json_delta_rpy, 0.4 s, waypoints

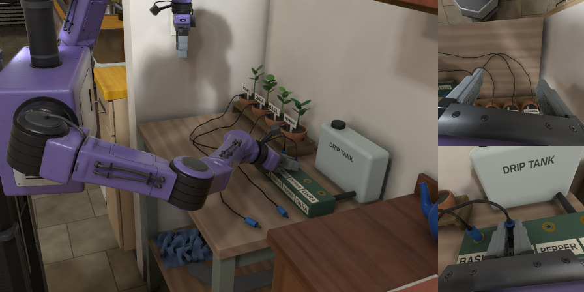R 691 69 70, 88 23 -42, 25 -97 0, 15. L 392 437 314, 0 0 -100, 0 100 0, 94. Base. Camera 271 -1017 696, 16 88 -45, 99 -16 4

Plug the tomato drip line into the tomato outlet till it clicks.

{"right": {"position": {"x": -0.1, "y": -0.2, "z": 1.8}, "rotation": {"roll": 0.0, "pitch": 0.1, "yaw": 0.0}, "grip": 0.00}, "left": {"position": {"x": -0.1, "y": 0.0, "z": -0.1}}, "base": {"forward": 0.1, "left": 0.0, "turn_left": 0.0}}
